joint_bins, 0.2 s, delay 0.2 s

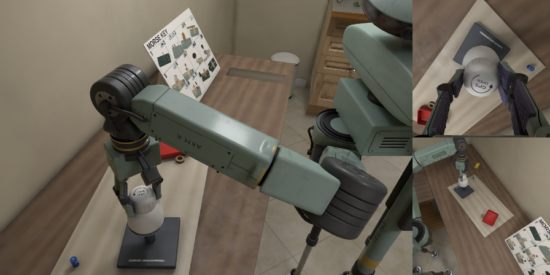R joints -72 119 74 87 61 105 -147, 683 175 177, 0 0 -100, 83 56 0, 53. Torso joints 570. Base. Camera 553 578 664, 0 -77 -63, -100 0 0

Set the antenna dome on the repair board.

131 131 125 119 127 134 139 85 128 128 128 128
